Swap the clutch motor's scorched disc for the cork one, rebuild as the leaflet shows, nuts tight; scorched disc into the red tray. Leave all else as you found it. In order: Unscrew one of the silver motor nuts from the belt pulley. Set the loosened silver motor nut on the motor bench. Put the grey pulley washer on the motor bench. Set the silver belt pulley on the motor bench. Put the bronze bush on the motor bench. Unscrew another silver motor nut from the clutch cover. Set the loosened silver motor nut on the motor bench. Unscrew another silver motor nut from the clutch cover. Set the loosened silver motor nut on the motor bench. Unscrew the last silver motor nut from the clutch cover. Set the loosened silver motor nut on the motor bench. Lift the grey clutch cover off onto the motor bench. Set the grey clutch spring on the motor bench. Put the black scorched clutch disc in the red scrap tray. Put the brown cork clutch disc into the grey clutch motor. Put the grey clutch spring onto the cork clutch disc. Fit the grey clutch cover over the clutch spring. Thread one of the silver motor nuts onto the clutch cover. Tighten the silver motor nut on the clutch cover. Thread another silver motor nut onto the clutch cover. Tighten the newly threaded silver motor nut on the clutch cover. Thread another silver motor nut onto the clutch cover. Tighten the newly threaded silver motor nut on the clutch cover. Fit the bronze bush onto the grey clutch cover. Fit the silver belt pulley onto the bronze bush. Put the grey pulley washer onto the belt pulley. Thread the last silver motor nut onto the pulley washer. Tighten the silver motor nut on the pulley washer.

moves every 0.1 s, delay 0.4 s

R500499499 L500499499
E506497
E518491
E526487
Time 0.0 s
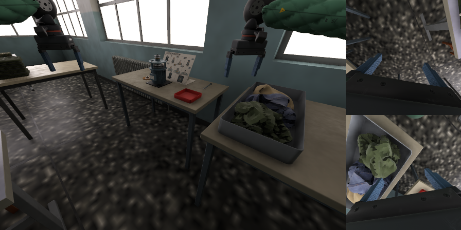C534 R568542386500600500400500491110e663509305 L384539396500600500400500490110e328502284 E494533

E522489
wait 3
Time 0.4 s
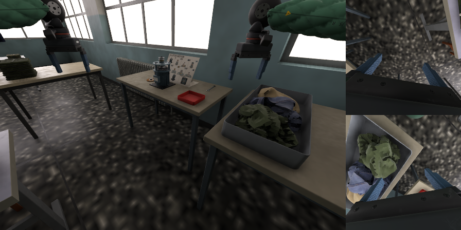C533 R575543383500600500400500495110e666509298 L391540401500600500400500494110e330503291 E497532

hold
hold
hold
hold
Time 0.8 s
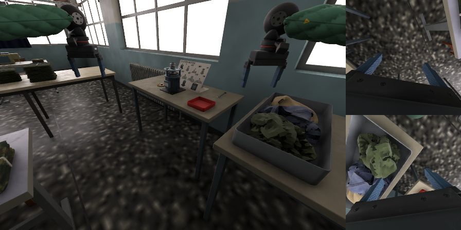C531 R584544378500600500400500501110e670510287 L402540407500600500400500500110e334503301 E500530

R500496499 L500496498
R500491499e497493505 L500491498e504494506
R500486498e497486505 L500486499e504487506
R500482498e498482505 L500481499e504483506
R500478498e497481506 L500478499e504481507
R500473499e496479506 L500474499e504480507
R500474499e496479506 L500475499e504480506
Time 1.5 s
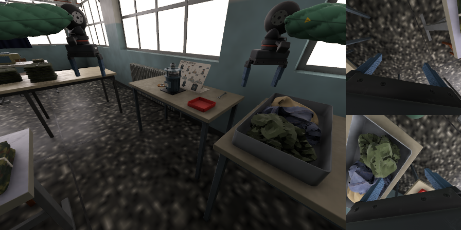C531 R584543378500600500400500501110e670510287 L402540406500600500400500500110e334504300 E500530

R500478499e497480506 L500477499e504480506
R500479499e497479506 L500478499e504480506
R500479499e497479506 L500479498e504481506
R500478499e497479506 L500478498e504480506
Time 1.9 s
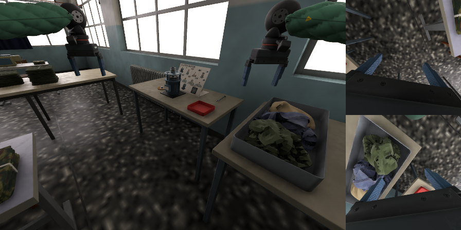C531 R584542378500600500400500501110e670510287 L402539407500600500400500500110e334504301 E500530

R500478499e497479506 L500477499e504480506
R500479498e497480506 L500479499e504481507
R499478499e497479506 L500479499e504480506
R500478499e497479506 L500478498e504480506
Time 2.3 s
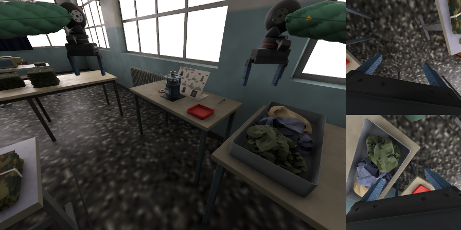C531 R584542378500600500400500501110e670509287 L402539406500600500400500500110e335503301 E500530

R500477499e497479506 L500477498e504480506
R500478498e497479506 L499478499e504481507
R500478498e497478506 L500478499e504479507
R500478499e497478506 L500478499e504479506
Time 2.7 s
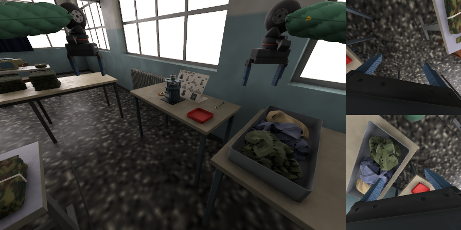C531 R584542378500600500400500501110e670510287 L402539406500600500400500500110e334504300 E500530

R500478499e497479506 L500478498e504479506
R500477499e497479506 L500477498e504479507
R500477498e497478506 L500476499e505479507
R499478498e496478506 L500478499e505480507
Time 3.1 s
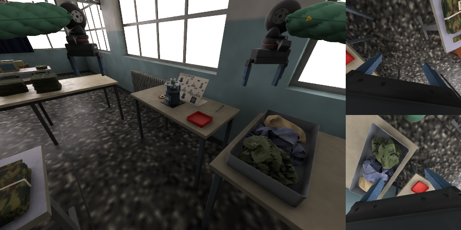C531 R584542377500600500400500501110e670511287 L402539406500600500400500500110e334504300 E500530

R499482499e497480506 L500482499e504482507
R500487499e498484506 L500488498e503485507
L500493499e504491507
R500497498
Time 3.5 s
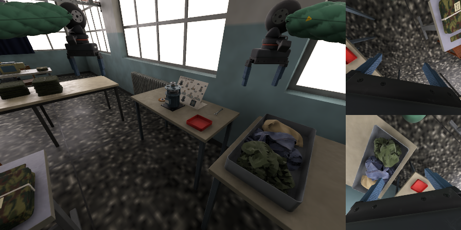C531 R584542377500600500400500501110e670511287 L402539406500600500400500500110e334504300 E500530

hold
L500497498
hold
hold
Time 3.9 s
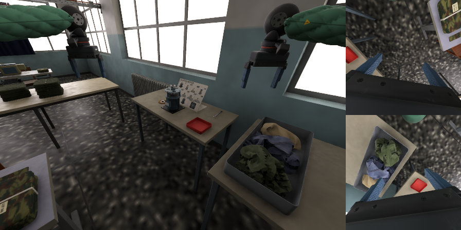C531 R584544378500600500400500501110e670510287 L402541406500600500400500500110e334504300 E500530

hold
R500498499 B502501499
B504502498
B506503498
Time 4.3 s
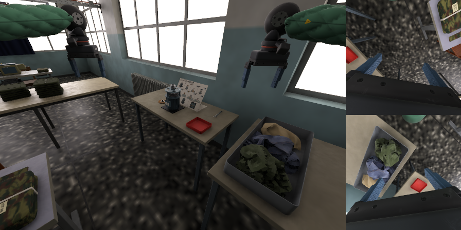C531 R584544377500600500400500501110e670510287 L402540406500600500400500500110e334503300 E500530

B508504497
B510505496
B512507496
B514508495
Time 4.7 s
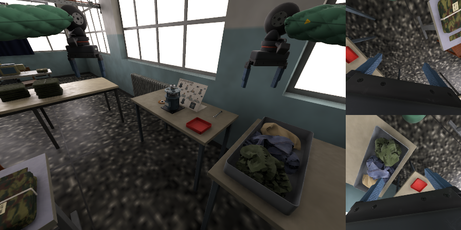C531 R584544378500600500400500501110e670510287 L402540406500600500400500500110e334503300 E500530

B516508494
B518509494
B520510493
B521511491
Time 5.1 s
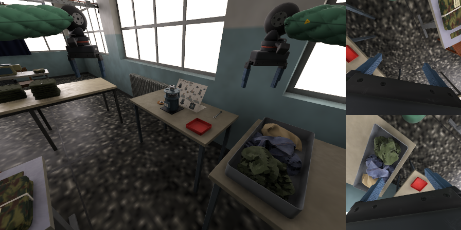C531 R584544378500600500400500501110e670510287 L402540406500600500400500500110e334503300 E500530

B523512491
B524512491
B526513490
B527514490
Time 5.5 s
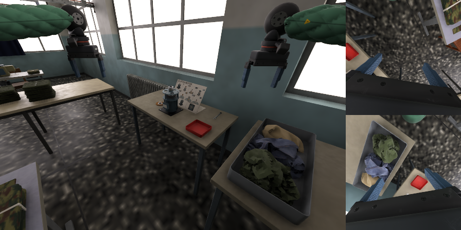C531 R584544378500600500400500501110e670510287 L402540406500600500400500500110e334503299 E500530

B528515490
B531516489
B532516488
B533517487
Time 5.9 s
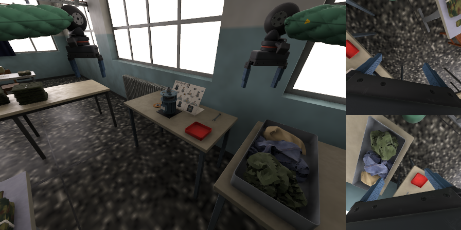C531 R584544378500600500400500501110e670510286 L402540406500600500400500500110e335503298 E500530

B533517487
B534517487
B535518487
B535518487
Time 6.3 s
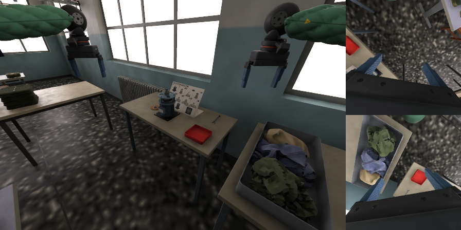C531 R584544378500600500400500501110e671510286 L402540406500600500400500500110e335503298 E500530

B535518487
B537519487
B537519486
B537519486
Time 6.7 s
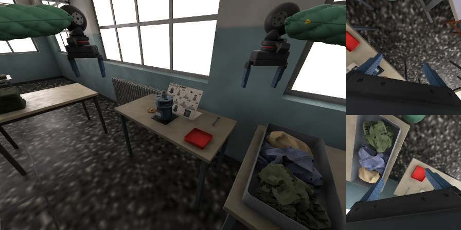C531 R584544377500600500400500501110e671510286 L402540406500600500400500500110e335503297 E500530

B537519486
B536518486
B536518486
B537519487
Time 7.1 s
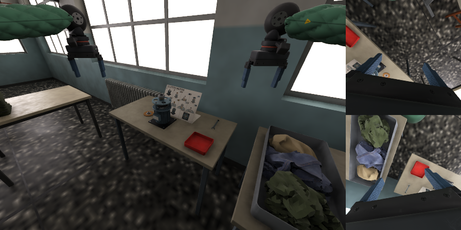C531 R584543378500600500400500501110e670510287 L402540406500600500400500500110e334503300 E500530

B537519486
B535518486
B535518487
B534517488
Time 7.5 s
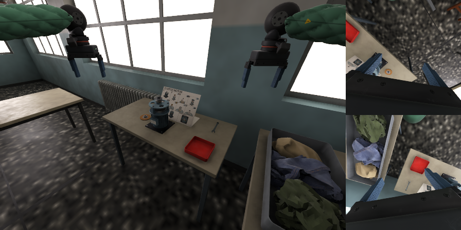C531 R584543377500600500400500501110e671510285 L402540406500600500400500500110e335503297 E500530

B532516488
B532516488
B531516488
B530516489
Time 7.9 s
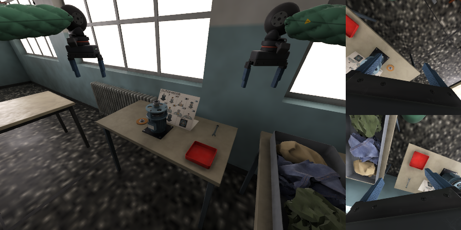C531 R584544377500600500400500501110e671510285 L402541406500600499400500500110e335503297 E500530

B528514490
B527514490
B525513490
B524512491
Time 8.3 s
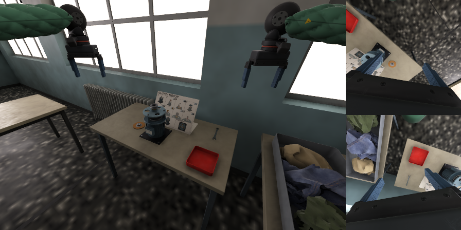C531 R584543377500600500400500501110e671510286 L402540406500600500400500500110e334503298 E500530

B523512492
B521511492
B519510492
B518509493
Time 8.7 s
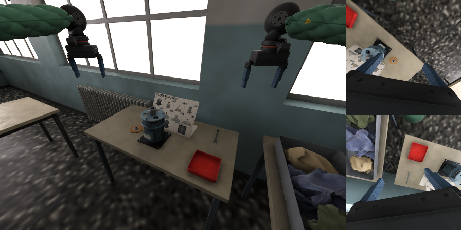C531 R584543377500600500400500501110e671510285 L402540406500600500400500500110e335503298 E500530

B515508494
B513507495
B512506496
B510505497
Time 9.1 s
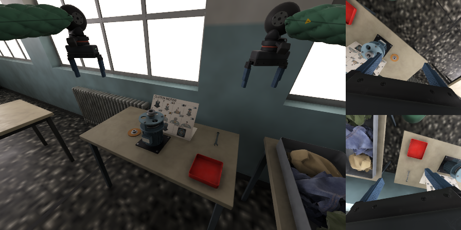C531 R584543377500600500400500501110e671510286 L402540406500600500400500500110e334503298 E500530

B507504497
B505503498
B504501499
hold
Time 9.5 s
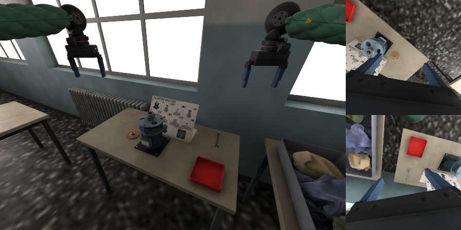C531 R584543377500600500400500501110e670510286 L402540406500600500400500500110e334503300 E500530

B501503498
B502509495
B504515492
B506521490
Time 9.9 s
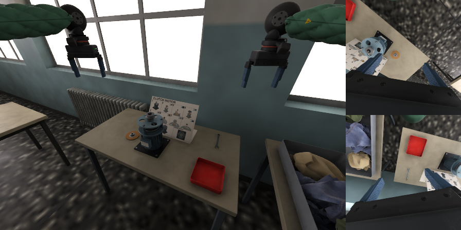C531 R584543377500600500400500501110e670510286 L402540406500600500400500500110e334503300 E500530

B507528487
B509534483
B511539480
B512543479
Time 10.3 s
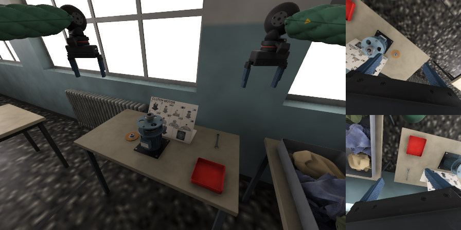C531 R583544378500600500400500501110e670510288 L402540406500600500400500500110e334503299 E500530

B514549476
B515551474
B516555472
B517557472
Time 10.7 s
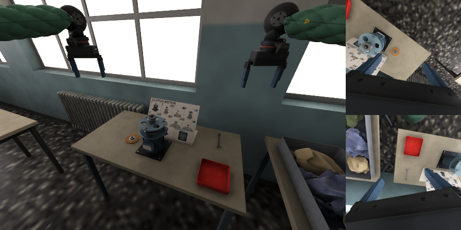C531 R584544378500600500400500501110e671510288 L402540406500600500400500500110e336504298 E500530

B517560471
B518562469
B518560470
B518562469
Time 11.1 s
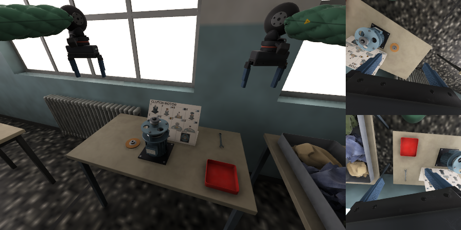C531 R584544378500600500400500501110e670510287 L402540406500600500400500500110e334503300 E500530

B518560470
B517557472
B516557472
B515552474
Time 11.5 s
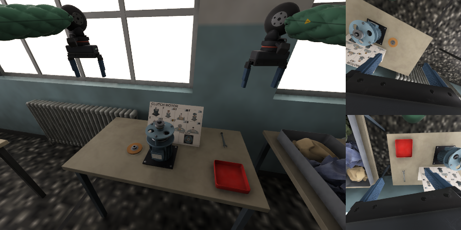C531 R584543378500600500400500501110e673510288 L402540406500600500400500500110e337503297 E500530

B515550475
B513546477
B511540480
B510535483
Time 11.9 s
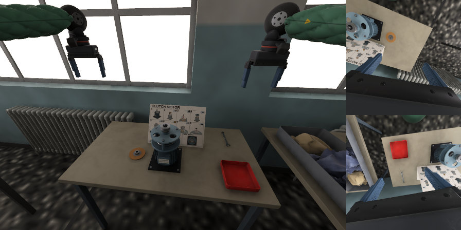C531 R584543377500600500400500501110e673510287 L402541406500600499400500500110e337503298 E500530

B508529486
B507523488
B505517491
B502510495
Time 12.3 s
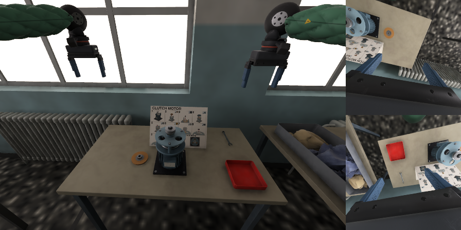C531 R584543377500600500400500501110e671510286 L402541406500600500400500500110e335503300 E500530

hold
hold
hold
hold
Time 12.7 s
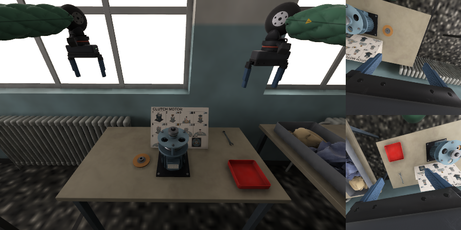C531 R584543377500600500400500501110e671510286 L403540406500600499400500500110e335503299 E500530

hold
hold
hold
hold
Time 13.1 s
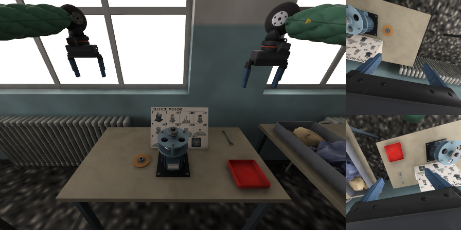C531 R584543377500600500400500501110e670510287 L402540406500600500400500500110e334503300 E500530

hold
hold
L512505497500519500500
L525512496500539500460e508508517
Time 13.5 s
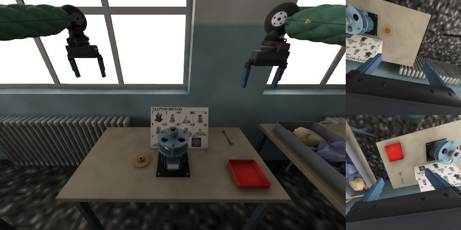C531 R584544377500600500400500501110e670510287 L402540406500600500400500500110e334503300 E500530

L539519494501545500460e512507522
L550524493500545500460e515507526
L554526492500545500460e519508530
L555528491500546500460e521509531
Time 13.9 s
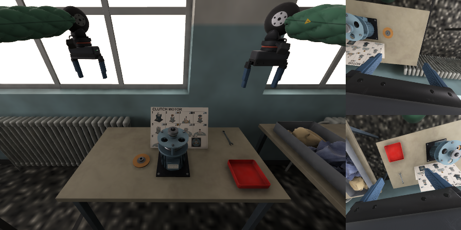C531 R584543377500600500400500501110e670510287 L404541406500600500401500512110e334504301 E500530

L555527491500545500460e523510532
L554527492500544499460e525511534
L555528492500546499481e527513535
L554528491500546500500e529514535
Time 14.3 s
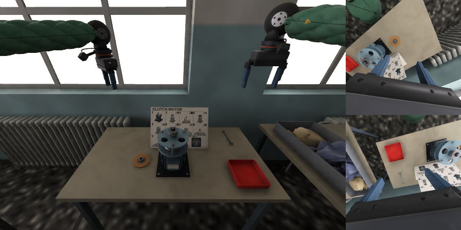C531 R584544377500600500400500501110e670510287 L427554403500600500439500579070e339507309 E500530

L554528492500546500500e532514535
L554527492500546499500e534516535
L554527491500545499500e536518535
L553527491500545500500e539519535
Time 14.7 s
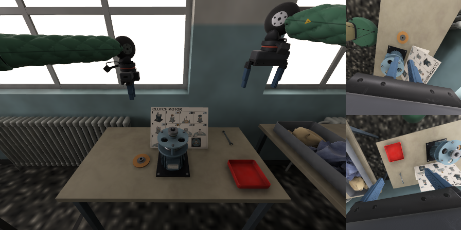C531 R584544377500600500400500501110e670510286 L452566399500600500504500600026e348511322 E500530

L552527492500545499500e540520533
L551527492500545499500e540522531
L540520494500545499500e534521525
L529514495500543499500e526518519
